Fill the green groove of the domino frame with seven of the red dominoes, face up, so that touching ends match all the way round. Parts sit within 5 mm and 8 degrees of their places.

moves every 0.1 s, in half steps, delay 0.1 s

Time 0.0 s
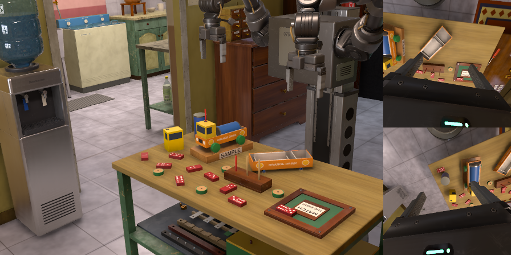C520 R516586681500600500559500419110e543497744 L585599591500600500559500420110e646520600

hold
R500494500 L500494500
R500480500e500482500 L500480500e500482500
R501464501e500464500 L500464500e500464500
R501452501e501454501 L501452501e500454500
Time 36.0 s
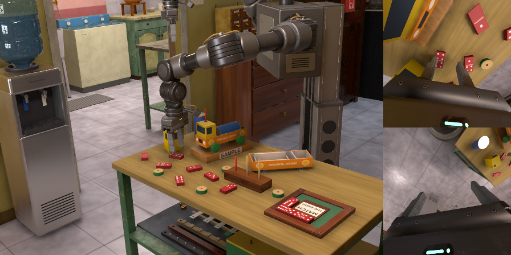C520 R476571728500600500510500401110e531482768 L478655623500600500449500414046e522561591

L485518530
L494516511
L499510504
hold
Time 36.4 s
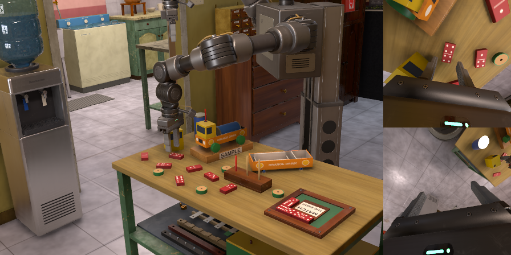C520 R475571728500600500510500401110e531482769 L474658631500600500450500413046e517563598

L500502500
hold
hold
hold
L501508499
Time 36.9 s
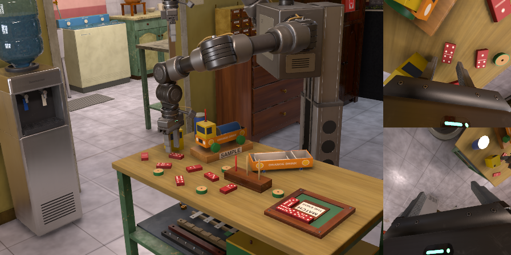C520 R475571728500600500510500401110e531482769 L474659631500600500450500413046e517564598

L501518499
L500524500
L500522500
L500516500
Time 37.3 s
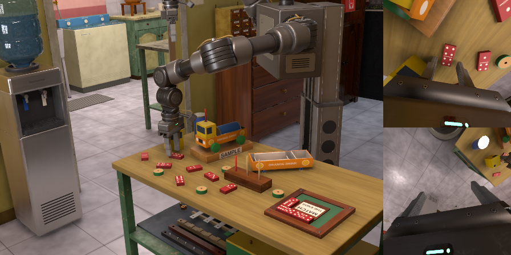C520 R476571728500600500510500401110e531482769 L474662631500600500450500413046e517566598

L500510500500498500460
L501504501500498500460
L501502501500500500460
L500500500500500500464
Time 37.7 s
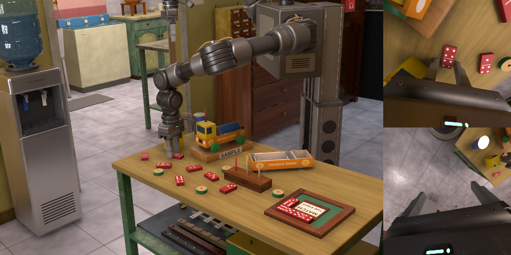C520 R476571728500600500510500401110e531482769 L474664631500600500451500413036e517568598

hold
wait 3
L500488500
L501474496500502500500
L507462479500510500500
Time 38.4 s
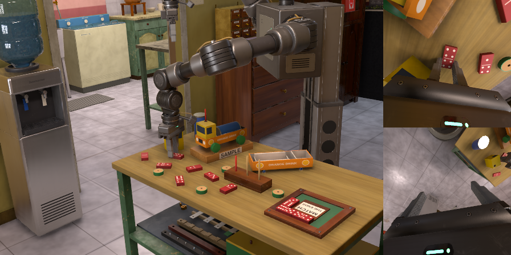C520 R475571728500600500510500401110e531482769 L474664631500600500451500413025e517567598

L517458457500518500500
L528464429501526499500
L536472409501532499500e552468439
L542480401500534500500
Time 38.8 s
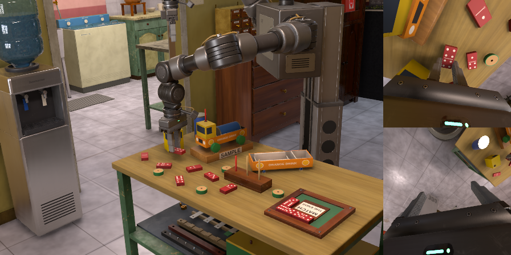C520 R475571728500600500510500401110e531482769 L477656622500600500441500420025e523562591

L545486401500534500500
L546490402499534499500
L546490405499534499500
L552490405500534500500
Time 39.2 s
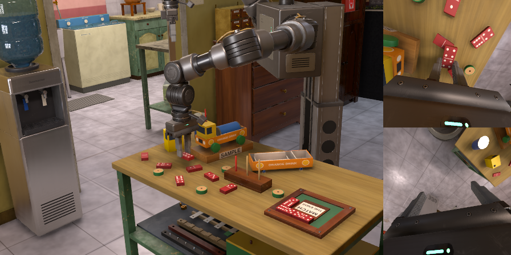C520 R476571728500600500510500401110e531482769 L486652601500600500422500437025e536557577

L555492405500534500500e572488453
L556494406499534501500e572488459
L559494409499534501500e569490464
L562494412499534499500e569498467
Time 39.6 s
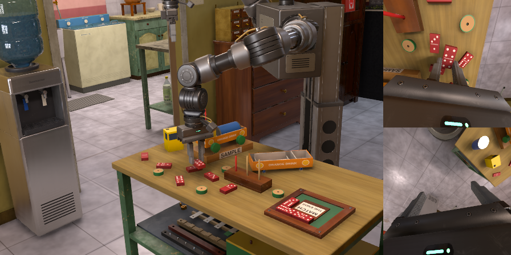C520 R476571728500600500510500401110e531482769 L497651581500600500409500459025e551555567

L563496413499534499500e568500471
L569500413500534500500
L569496416500534500500
L572498419499534499500
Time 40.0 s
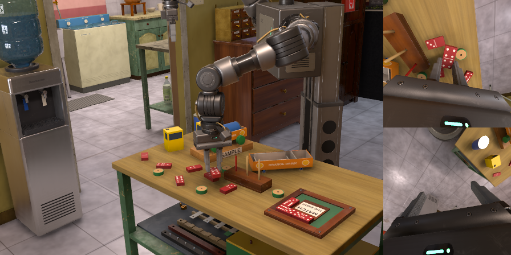C520 R475571728500600500510500401110e531481769 L511650562500600500402500483025e567555561

L573498420499534499500
L576498423500534500500
L577498425500534500500
L580498427499534501500
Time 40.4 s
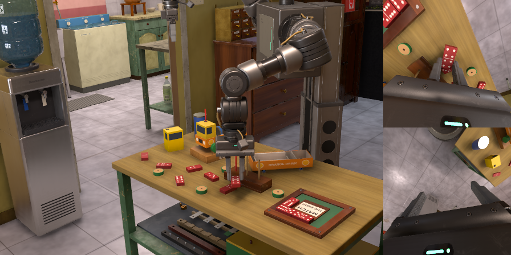C520 R475571728500600500510500401110e531482769 L527650544500600501400500508025e581557557

L582500429497534500500
L584500432499534499500
L584500434499534499500
L587502437500536500500
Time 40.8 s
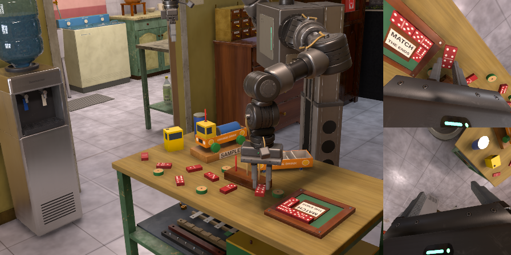C520 R476571728500600500510500401110e531482769 L542649531500600500404500529025e595561556

L587502437500536500500
L590506440499534499500
L589510444499534499500
L582514451499532499500
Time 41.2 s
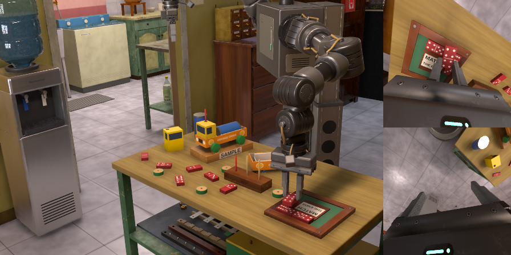C520 R476571728500600500510500401110e531482769 L563650515500600501417500555025e604564556

L570518460497526500500
L548522474500520500500
L525524486500512500500
L508518494
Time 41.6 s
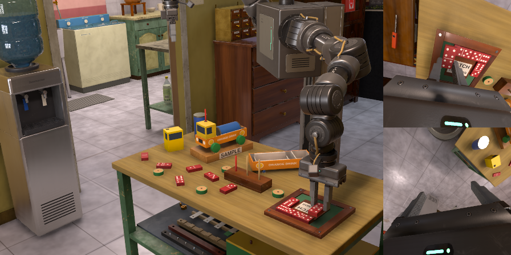C520 R476571728500600500510500401110e531482769 L578654507500600500429500570025e607565556

L501510499
L500504500
L500500500500502500500
hold
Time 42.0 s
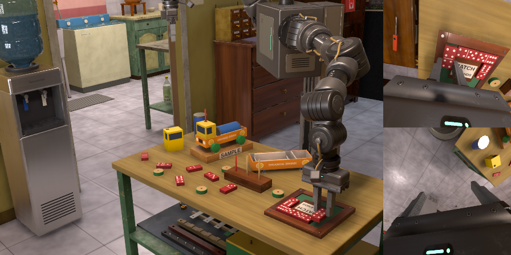C520 R475571728500600500510500401110e531481769 L579657506500600500431500572025e606565556

L499500501
hold
hold
hold
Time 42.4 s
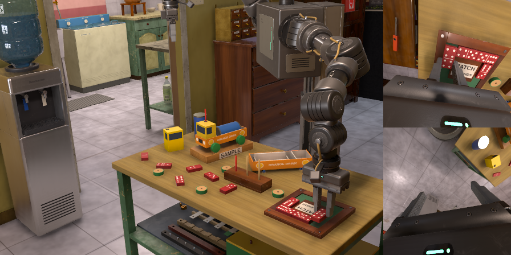C520 R476571728500600500510500401110e531482769 L579657506500600500431500573025e605565556

L499506501
L500514503
L499514501
L497510503
L499508501
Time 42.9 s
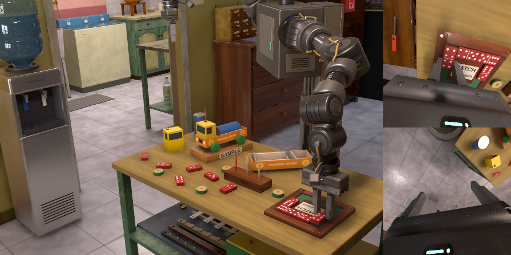C520 R476571728500600500510500401110e531482769 L579659506500600500431500572025e605565556

L501510501
L500508500
L500506500
hold
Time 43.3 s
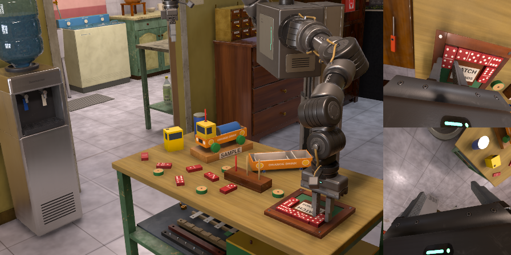C520 R476571728500600500510500401110e531482769 L579662507500600500431500573025e604565556

hold
L501500501500500500521
hold
hold
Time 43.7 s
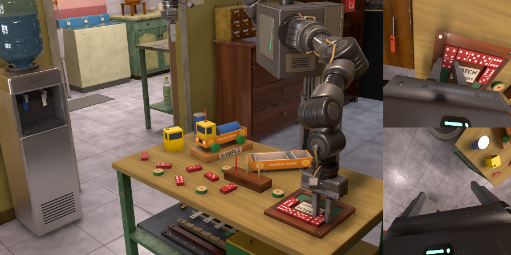C520 R476571728500600500510500401110e531481769 L579662507500600500431500573029e604565556

hold
hold
hold
L500486500500500500488
L497472503500498500500
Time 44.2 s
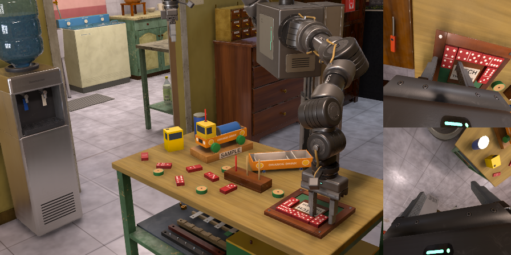C520 R476571728500600500510500401110e531482769 L579662507500600500431500573046e604565556

L486464514500488500500
L469466528500478500500
L451472544500470500500
L438480557500466500500
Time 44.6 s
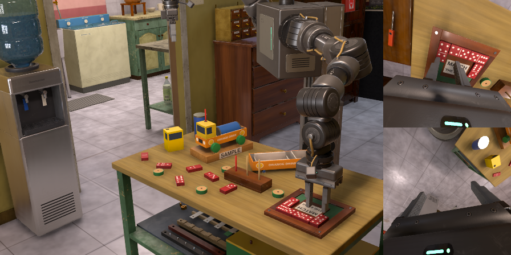C520 R476570728500600500510500401110e531482769 L575655510500600500423500564034e608565557

L431486561500462500500
L433490563500462500500
L431492564501462501500
L433494563501462501500
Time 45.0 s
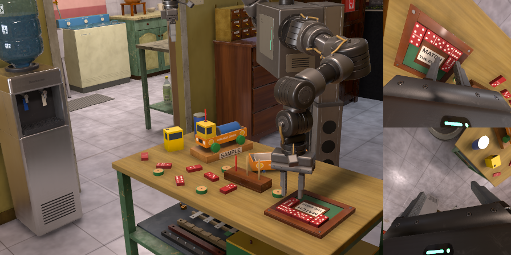C520 R476571728500600500510500401110e531482769 L560652524500600499409500541034e608565557

L431494561500462500500
L433496563501460499500
L433498563503460500500
L433498563501462501500
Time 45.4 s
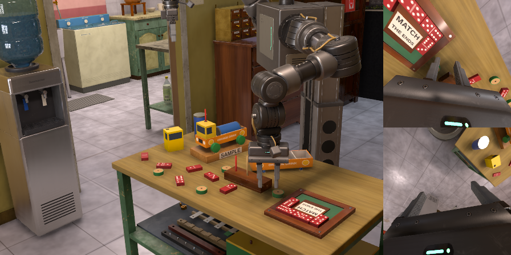C520 R476571728500600500510500401110e531481769 L546651537500600500401500514034e600563556

L432496560500462500500
L431498561500462500500
L431498564501462501500
L433498563501462501500
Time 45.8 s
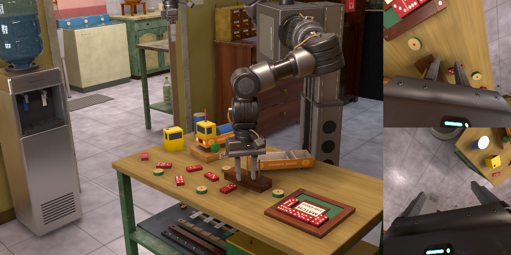C520 R476571728500600500510500401110e531481769 L531651550500600500401500486034e588560556

L431498561500460500500
L433500563500460500500
L433500563500462500500
L433500563501462501500
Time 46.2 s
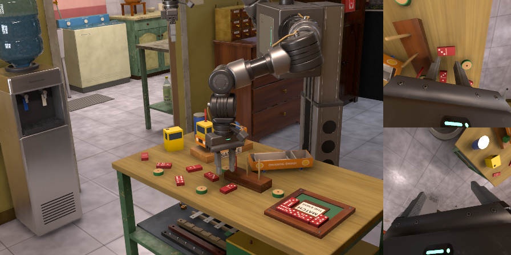C520 R476571728500600500510500401110e531481769 L518651562500600500408500462034e574559558

L431500561501462501500
L431500561500460500500
L433502563500462500500
L433502563500462500500e425496536
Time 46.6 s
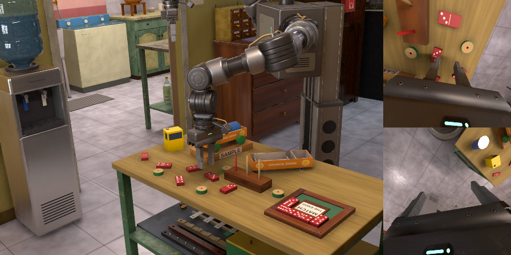C520 R476571728500600500510500401110e531481769 L502651577500600500425500434034e558559564

L434502561500462500500
L433502563500462500500
L434504561500462500500
L431504561501462501500
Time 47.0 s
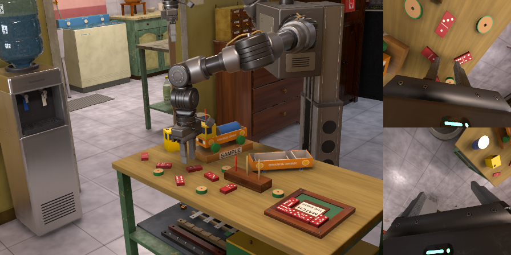C520 R476571728500600500510500401110e530481769 L487652590501600500446500416034e542560572

Re500502500 L434508561501462501500e432500557
L434510561499462501500e431496561
L438510554499466501500
L449514548500470500500
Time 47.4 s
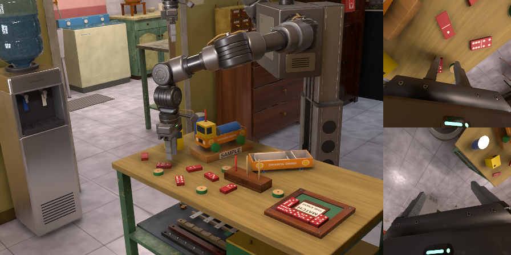C520 R476571728500600500510500401110e531482769 L473654603500600500471500404034e528560585

L466518531500478500500
L480522517500488500500
L492518506501494501500
L499508501
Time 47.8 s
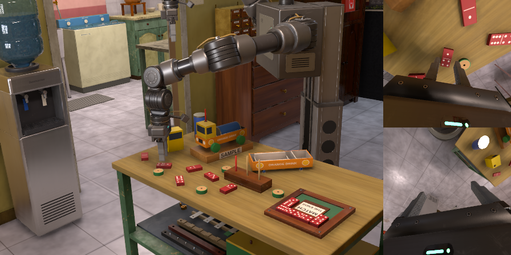C520 R475571728500600500510500401110e531482769 L466658609501600500485500401034e520564594

L501502499
L500502500
hold
hold
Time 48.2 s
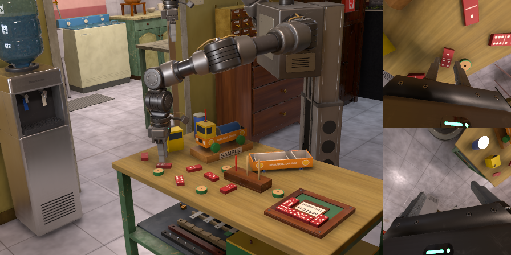C520 R476571728500600500510500401110e531482769 L466658609500600500486500401034e520565594

hold
L503508500
L501518501
L500524500
L500522500
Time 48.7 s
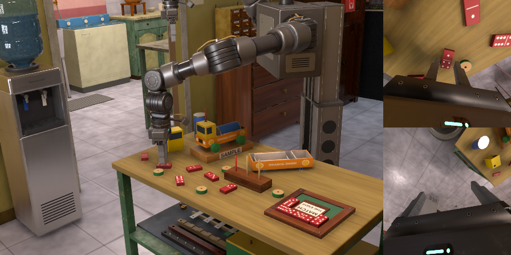C520 R476571728500600500510500401110e531482769 L467660609500600500486500401034e520566594

L500516500
L500510500499500501466
hold
L501502501500500500500
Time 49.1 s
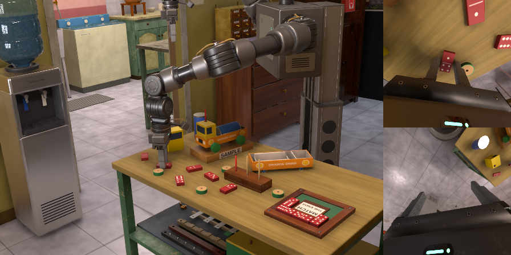C520 R475571728500600500510500401110e531482769 L466664609500600500486500401034e520569595

hold
hold
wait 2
L500488500
L503472497
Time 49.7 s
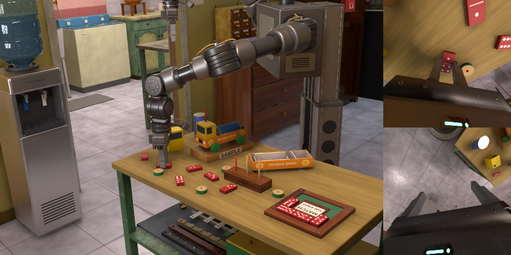C520 R476571728500600500510500401110e531482769 L467664609500600500486500401025e520569595

L511460480500496500500
L525458460500490500500
L541464436500486500500
L553472418500484500500e559478437
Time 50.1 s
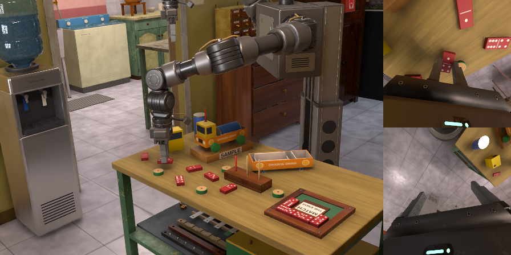C520 R475571728500600500510500401110e531482769 L468658606500600500488500401025e523565590

L560480411501482499500e562480437
L563484411501482499500
L566488413500482500500
L569490416500482500500
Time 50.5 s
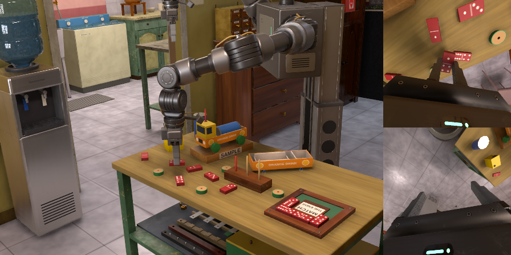C520 R476571728500600500510500401110e531482769 L481653587500600500502500400025e537561577

L573492418499482499500
L574494419499482499500
L574494422500482500500
L576494423500482500500
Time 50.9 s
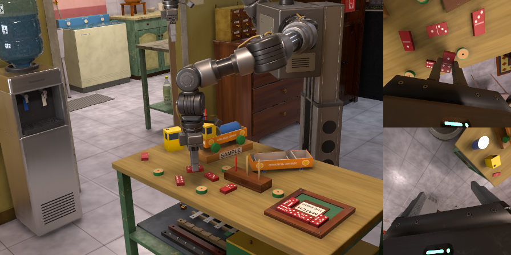C520 R476571728500600500510500401110e531482769 L494651571500600500513500401025e553561566

L579494426500482500500
Re499500499 L583496430500484500500e576494474
L586498433499484499500
L587498434499482499500
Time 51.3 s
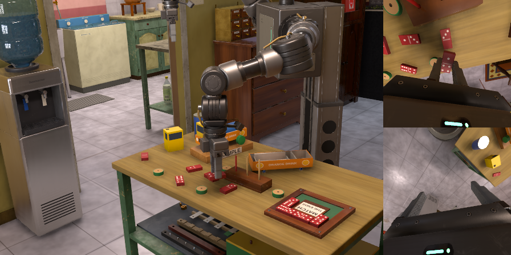C520 R476571728500600500510500401110e531482769 L513650553500600500528500404025e570560559

L589498436500482500500
L592498439500482500500
L594498441500482500500
L594498444500482500500
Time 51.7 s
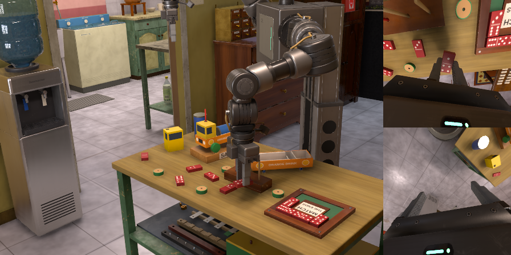C520 R476571728500600500510500401110e531482769 L532649539500600500540500408025e587561556

L596500448499482499500
L597500450499482499500
L597500453500482500500
L600504456500482500500
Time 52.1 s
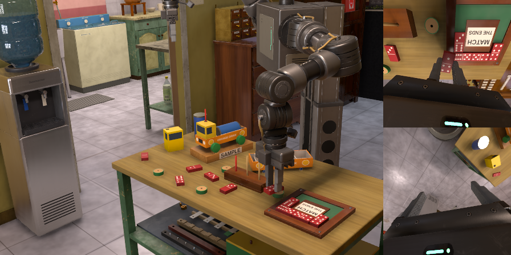C520 R476571728500600500510500401110e531482769 L550649529500600500551500414025e602562556

L602508460500482500500
L600508461499482499500e554490508
L592512467499484499500e542486508
L576518474499488499500e530490507
